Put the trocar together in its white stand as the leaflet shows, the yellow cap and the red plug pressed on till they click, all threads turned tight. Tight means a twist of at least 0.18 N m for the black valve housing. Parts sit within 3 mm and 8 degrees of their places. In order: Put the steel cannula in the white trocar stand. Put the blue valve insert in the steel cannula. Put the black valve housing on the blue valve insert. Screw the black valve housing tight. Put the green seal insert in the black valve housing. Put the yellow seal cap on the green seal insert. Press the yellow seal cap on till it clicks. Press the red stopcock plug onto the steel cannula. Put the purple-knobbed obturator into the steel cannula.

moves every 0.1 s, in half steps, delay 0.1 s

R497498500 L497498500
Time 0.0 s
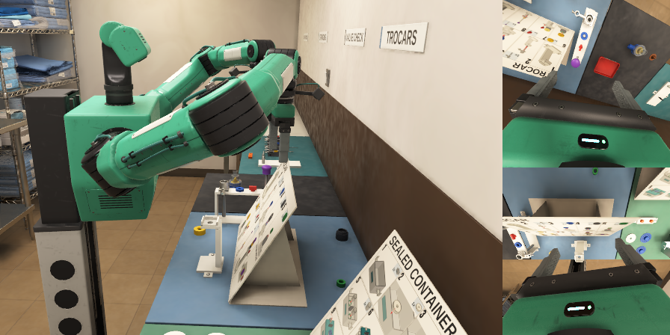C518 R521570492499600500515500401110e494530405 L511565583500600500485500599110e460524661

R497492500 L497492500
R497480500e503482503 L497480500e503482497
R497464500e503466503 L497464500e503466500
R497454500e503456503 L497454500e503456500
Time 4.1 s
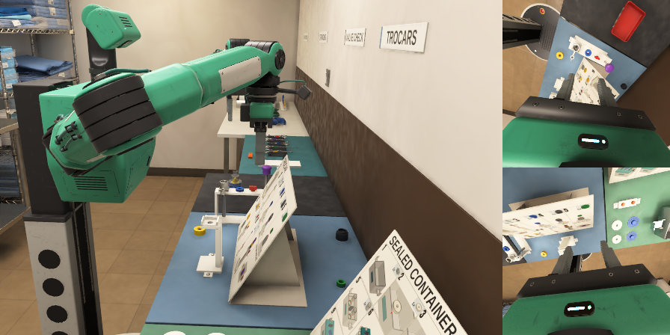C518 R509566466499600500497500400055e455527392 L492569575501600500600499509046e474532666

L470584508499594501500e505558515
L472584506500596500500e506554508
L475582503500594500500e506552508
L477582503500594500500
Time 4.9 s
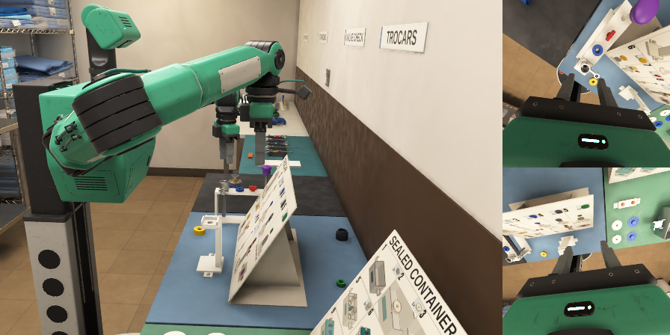C518 R509566466499600500497500400055e455527393 L483605577500600500530500405046e475556670

L493546502499554499500e497524503
L497524500499530499500
hold
R497498500
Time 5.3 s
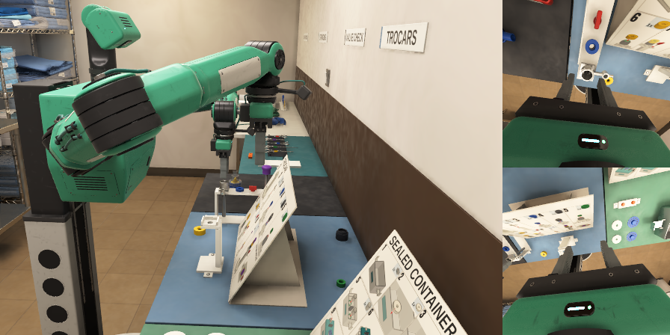C518 R509566466499600500497500400055e455527393 L482614577500600500497500400046e475559670

hold
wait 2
R496498501 L496498501
R494496500
R494496500
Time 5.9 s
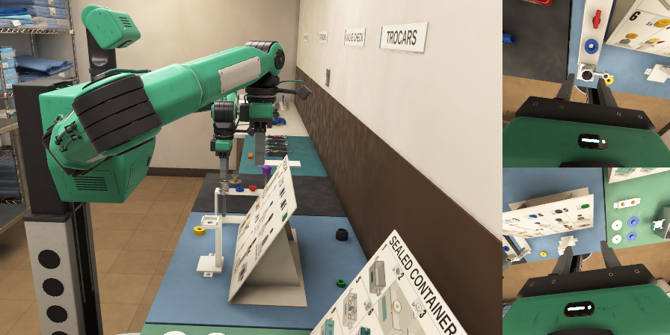C518 R509566466499600500497500400055e455527392 L482614577500600500497500400046e475559670

L497498500
hold
hold
L499512499
L499526496
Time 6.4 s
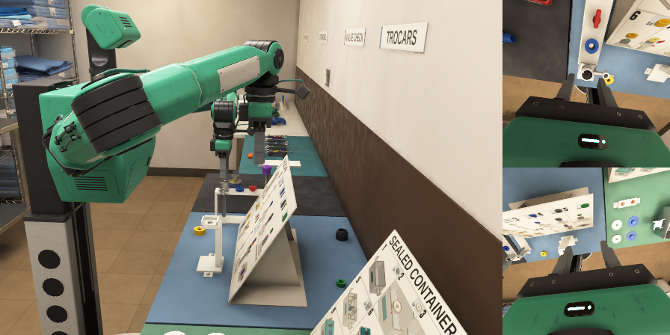C518 R509566466499600500497500400055e455527392 L482614577500600500497500400046e475559670

L497538497
L497536500
L497524500
hold
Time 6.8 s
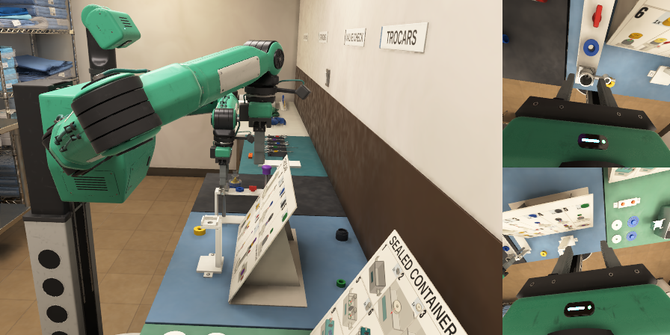C518 R509566466499600500497500400055e455527392 L482621576500600500497500400046e475563670

hold
hold
L499498501500500500460
L499498501500500500460
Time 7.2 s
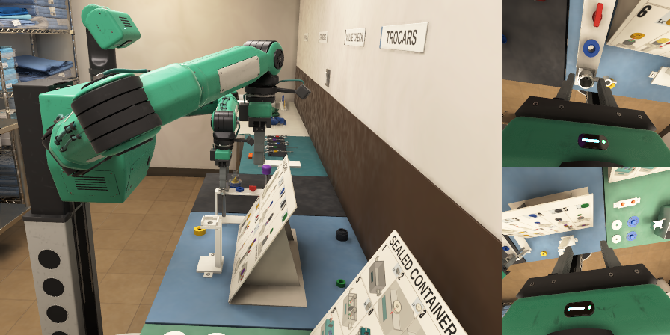C518 R509566466499600500497500400055e455527392 L482621576500600500497500400038e475563670

L497498500500500500462
hold
L497484500
L499460501
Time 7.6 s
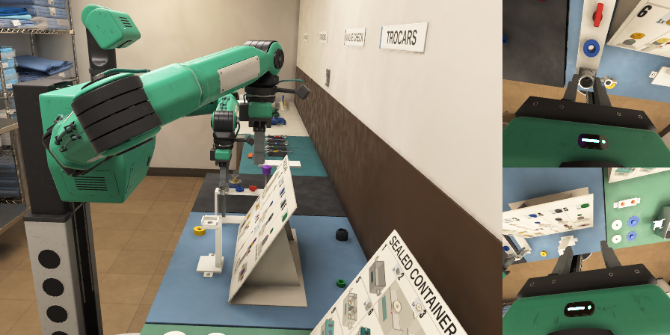C518 R509566466499600500497500400055e455527392 L482621576500600500497500400029e476563670

L499428501
L500400500
L499390499e500442497
L499394499e499440496
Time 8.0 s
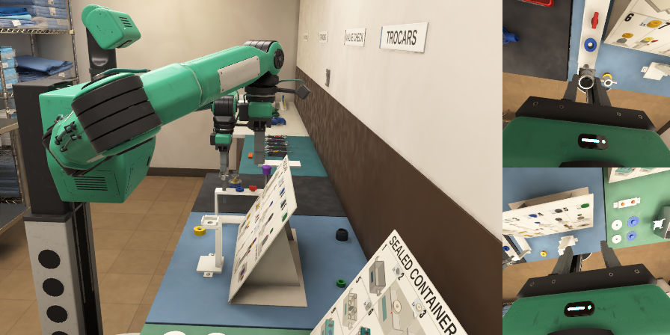C518 R509566466499600500497500400055e455527392 L482602576500600500497500400029e475554670

L498412493
L497432480
L495450456
L496456427
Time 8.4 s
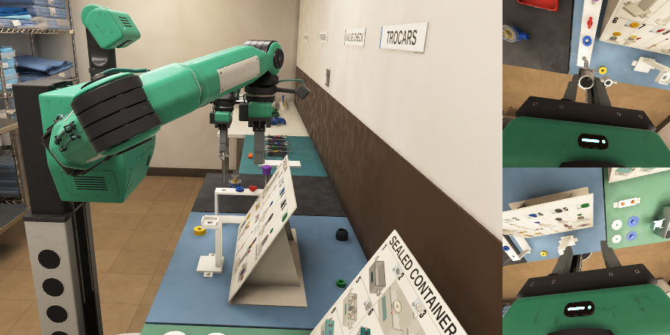C518 R509566466499600500497500400055e455527392 L481587572500600500497500400029e479545665

L494460403e569456403
L492468390e567456390
L492476384e561462381
L491482383e554470377
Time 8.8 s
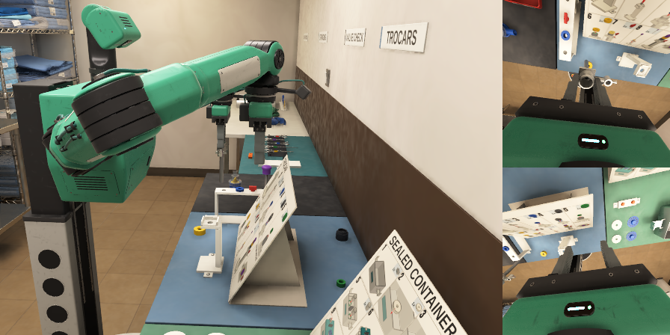C518 R509566466499600500497500400055e455527392 L480581550500600501497501400029e492535642

L491486383e546476378
L491492383e537480378
L492498384e527484379
L492504384e520492381
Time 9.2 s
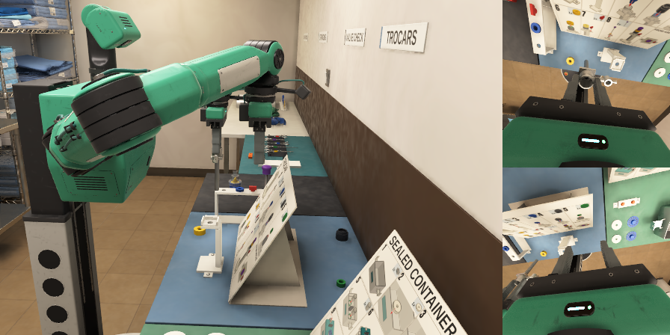C518 R509566466499600500497500400055e455527392 L479579525500600501497501400029e500530616

L492514390e515502387
L492526398e511510397
L494532422e507514423
L496532458
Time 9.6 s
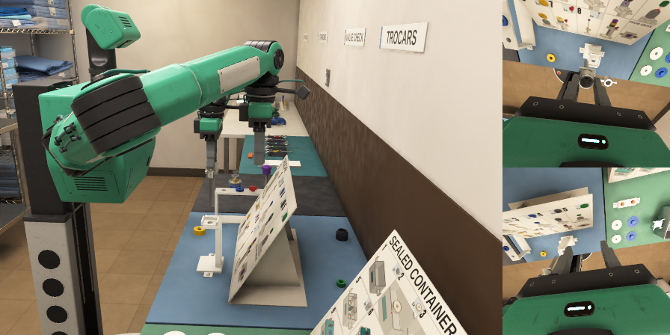C518 R509566466499600500497500400055e455527392 L477584504500600501497501400029e502531594

L500522486
L500510500
hold
hold
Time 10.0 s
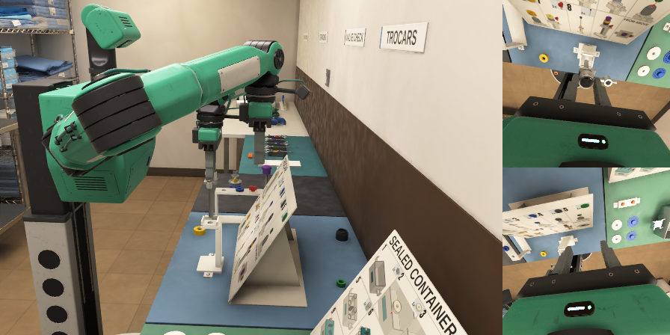C518 R509566466499600500497500400055e455527393 L477588502500600500497500400029e503533592

hold
L494510500
L493524499
L494536500
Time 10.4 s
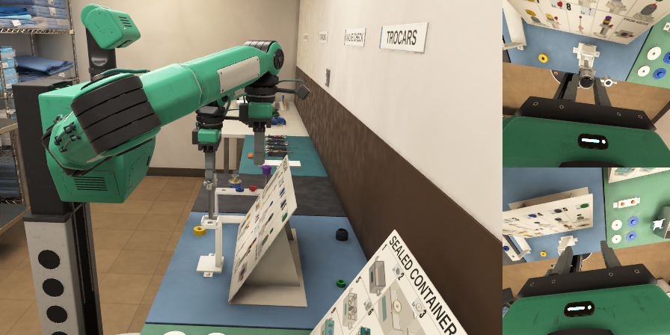C518 R509566466499600500497500400055e455527392 L477590501500600500497500400029e503534591

L496542501
L497558503
L497574503e508540494
L497584503e508542494
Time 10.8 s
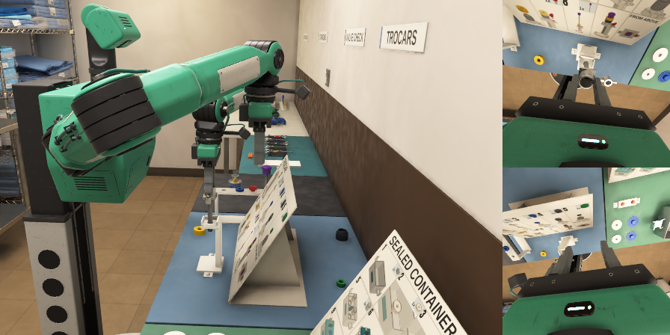C518 R509566466499600500497500400055e455527392 L477602501500600500497500400029e505541590

L497582503e507542493
L497562503
L497538503
L497516503
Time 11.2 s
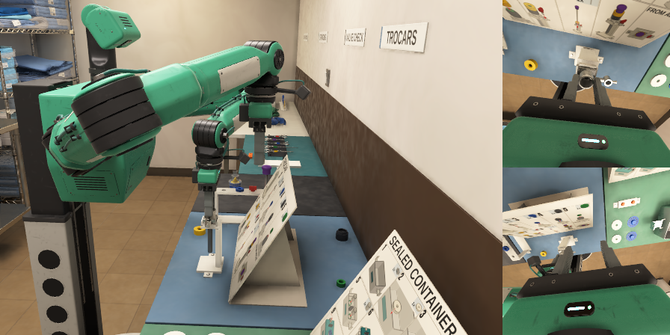C518 R509566466499600500497500400055e455527392 L477616501500600500497500400029e506547589

hold
R497498503
hold
L499500501500500500515
hold
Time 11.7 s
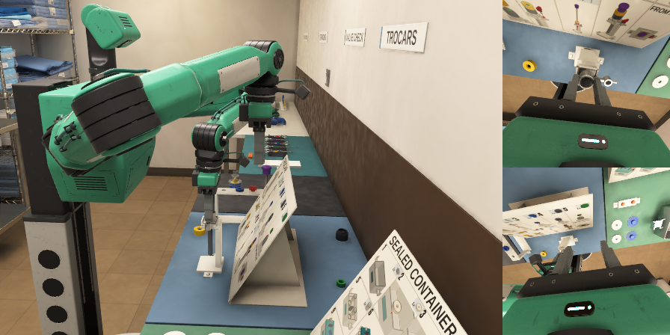C518 R509566466499600500497500400055e455527392 L477617502500600500497500400031e506548589

hold
hold
L497494503
L499478501
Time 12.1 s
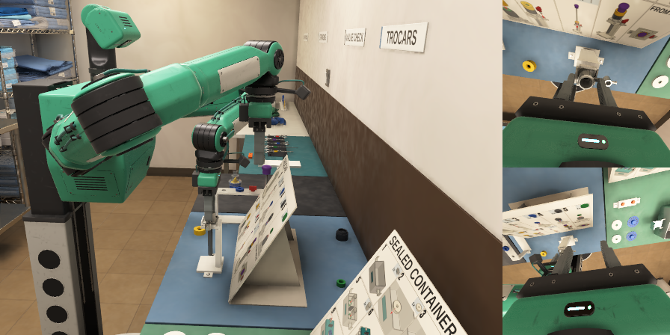C518 R509566466499600500497500400055e455527392 L477617502500600500497500400044e506548589

L499460504
L500454514500504500500
L505460532500508500500
L512470562500514500500
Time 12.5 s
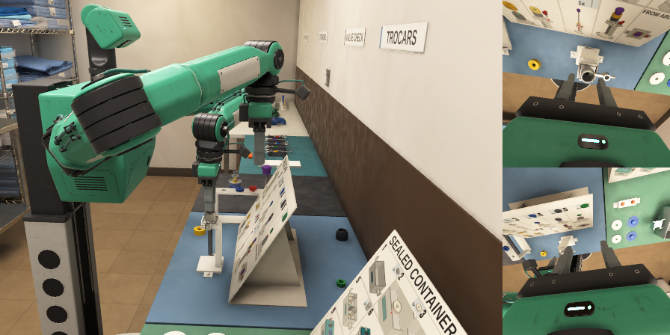C518 R509566466499600500497500400055e455527392 L477609504500600500494500400044e506544593

L520480589500518500500e496492593
L525490607500520500500e491498613
L526500614500520500500e484506621
L525508616500522500500e477516625
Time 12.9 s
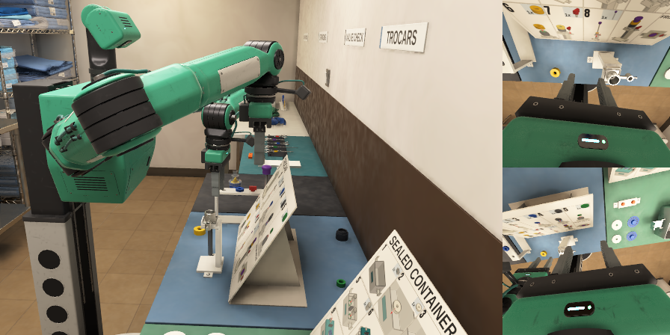C518 R509566466499600500497500400055e455527392 L483606524500600500481500402044e504543615

L525512616500522500500e468520625
L526516617500522500500e458522621
L526520617503522500500e451520623
L525524616503522500500
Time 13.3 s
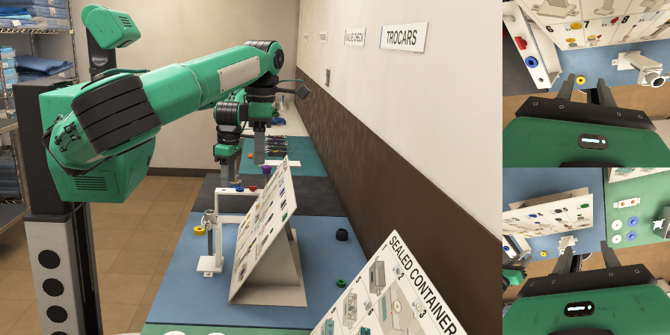C518 R509566466499600500497500400055e455527392 L489610548500600500465500406044e496547641

L525526613500520500500
L525532610500520500500
L523534603500520500500
L515530573501516499500e449516562
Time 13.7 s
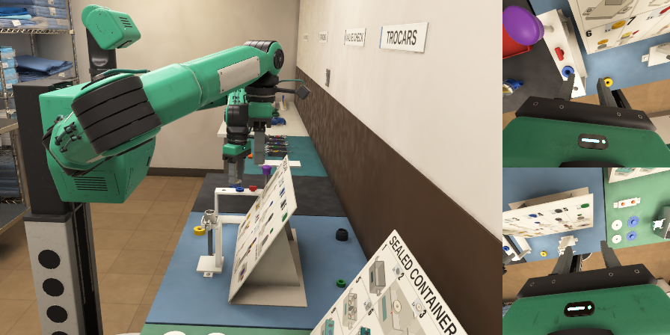C518 R509566466499600500497500400055e455527392 L495616571500600499452499412044e481554663

L508522541501510499500
L502512513
hold
hold
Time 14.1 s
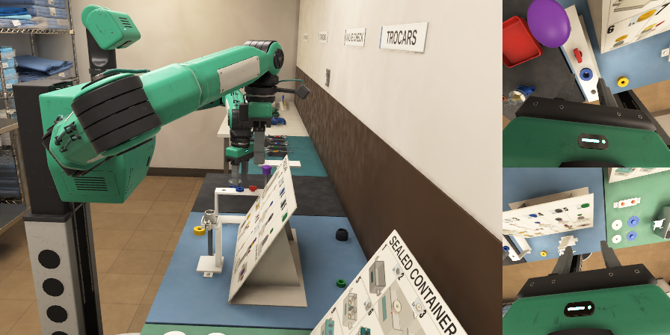C518 R509566466499600500497500400055e455527392 L496620576500600500448500415044e477555667

hold
L499512501
L499526501
L497532500
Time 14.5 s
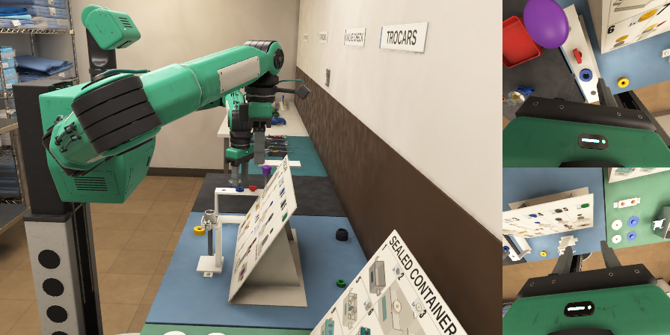C518 R509566466499600500497500400055e455527392 L496622576500600500448500415044e478556667

L499526499
L499516499
hold
hold
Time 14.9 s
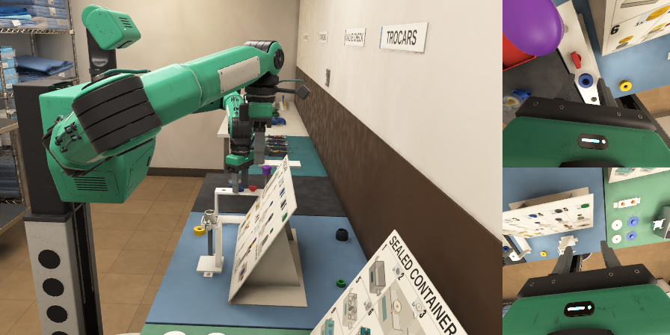C518 R509566466499600500497500400055e455527392 L496626576500600500448500415044e478559667

hold
L499498501500500500460
L499498501500500500460
L497498500500500500461
L497498500
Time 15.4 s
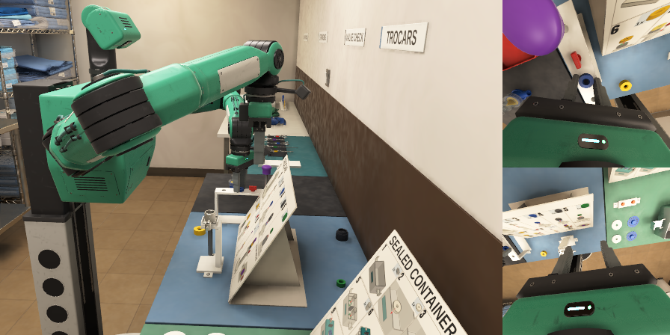C518 R509566466499600500497500400055e455527392 L496626576500600500448500415028e478559667

L497488500
L499468501
L497452494500502500500
L494448480500506500500
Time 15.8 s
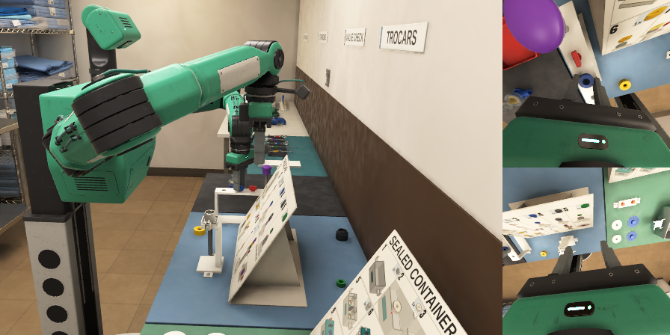C518 R509566466499600500497500400055e455527392 L496622576500600500448500415028e478556667

L486450456500512500500
L480454428500516500500e551468438
L477458406500520500500e565468415
L474464394500522500500e569474397
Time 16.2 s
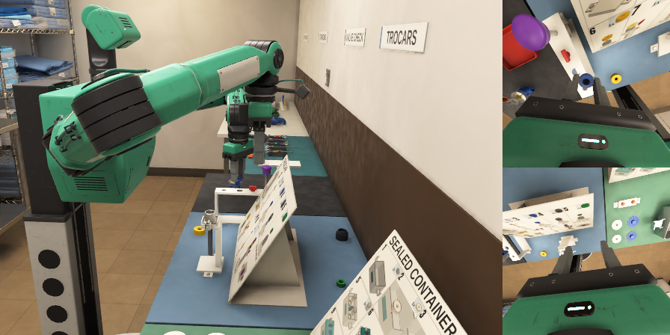C518 R509566466499600500497500400055e455527392 L493612565500600500440500420028e487550655

L471470389499522501500e564478390
L470474387499522501500
L470478385497522500500
L470484385499522499500
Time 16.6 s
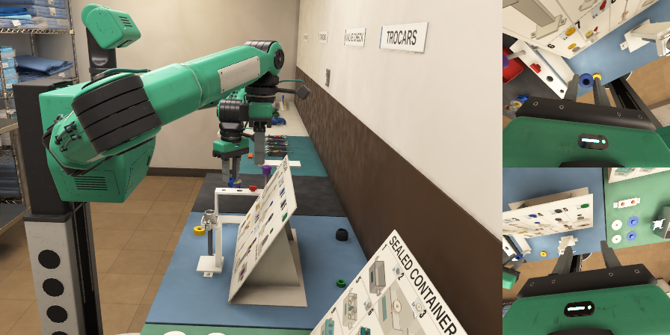C518 R509566466499600500497500400055e455527392 L487607542500600501428500430028e500546631

L471486386499522499500e533490376
L470490387500522500500e525490376
L470494387499522501500e516496379
L470500390497520500500
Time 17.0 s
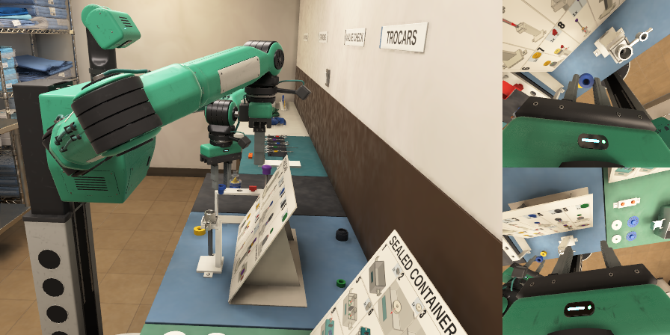C518 R509566466499600500497500400055e455527392 L481604518500600501418500443028e505543604

L476506413497516500500
L485510447499510499500
L493510479499506499500
hold
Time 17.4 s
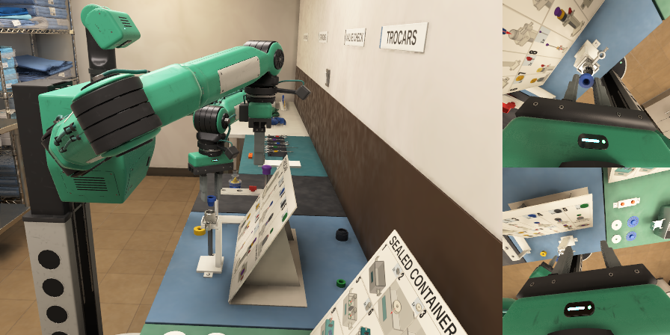C518 R509566466499600500497500400055e455527393 L477606501500600501413500452028e506545590

hold
hold
hold
L499506501
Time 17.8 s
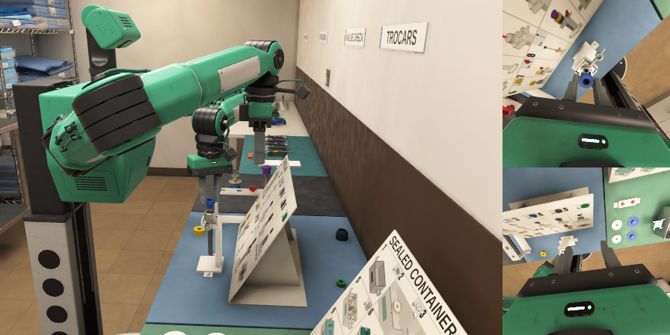C518 R509566466499600500497500400055e455527392 L477606501500600500412500452028e506545590

L499514504
L497520506
L499522504
L497522503
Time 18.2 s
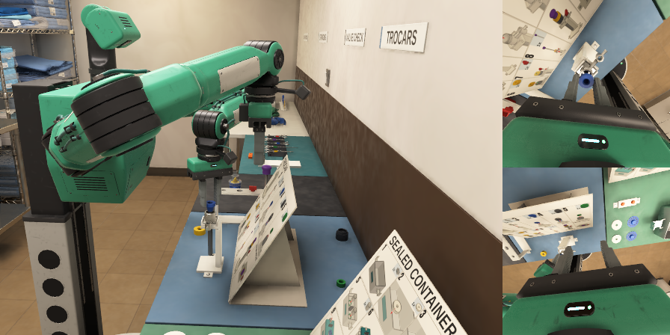C518 R509566466499600500497500400055e455527392 L477610502500600500412500452028e506548590

L497520500
L496512501
hold
hold
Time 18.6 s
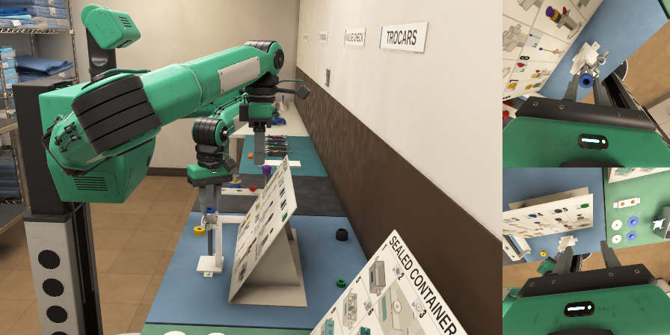C518 R509566466499600500497500400055e455527392 L477613501500600500412500452028e506549590

hold
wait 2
L500498503
L499498504
hold
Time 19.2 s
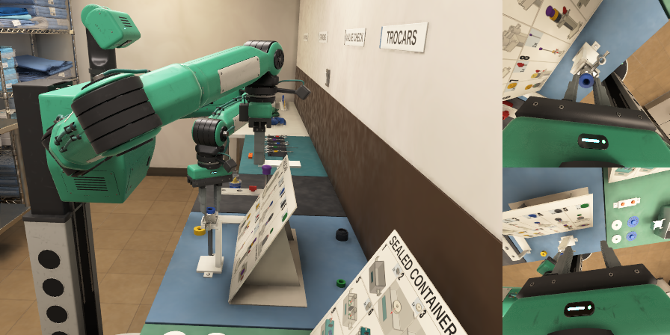C518 R509566466499600500497500400055e455527392 L477613502500600500412500452028e506549590

hold
hold
Re494484503
Re483464506
Re478452509
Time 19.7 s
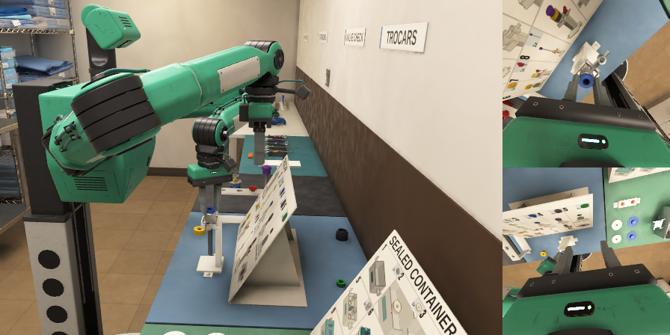C518 R509566466499600500497500400055e453524393 L477613502500600500412500452028e506549590

Re476448513
Re476446516
Re476446519
Re476444522
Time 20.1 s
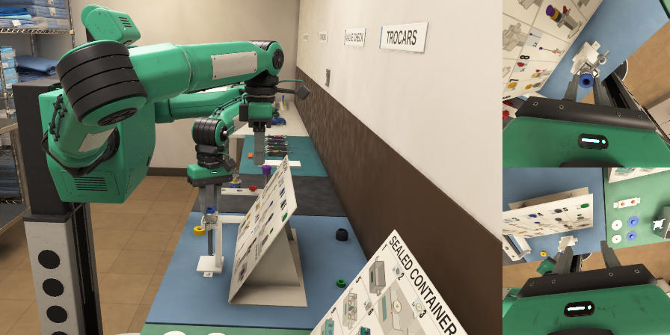C518 R509566466500600500497500400055e448512396 L477613502500600500412500452028e506549590

Re476444524
R496498501e476446527
Re485462521
hold
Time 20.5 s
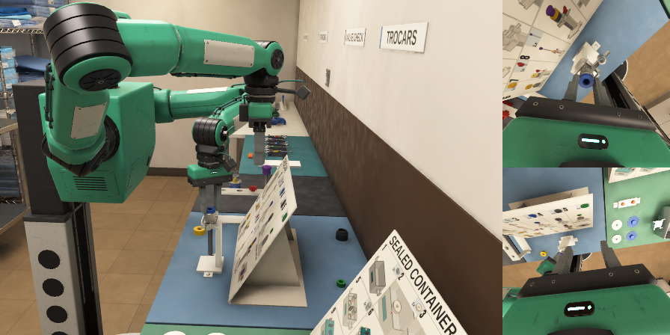C518 R509566466500600500497500400055e443502401 L477613502500600500412500452028e506549590

hold
hold
L499498501500500500527
hold
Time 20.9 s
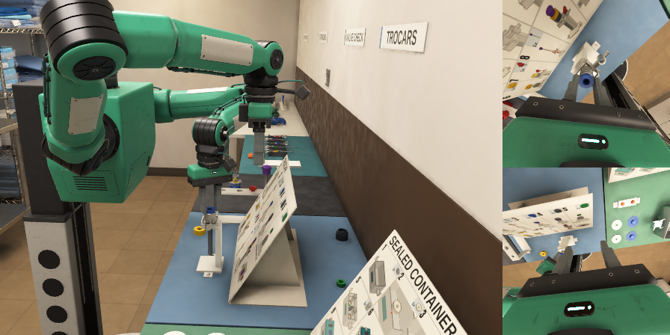C518 R509566466500600500497500400055e443502401 L477613502500600500412500452028e506549590

hold
hold
L499494501
L499480501
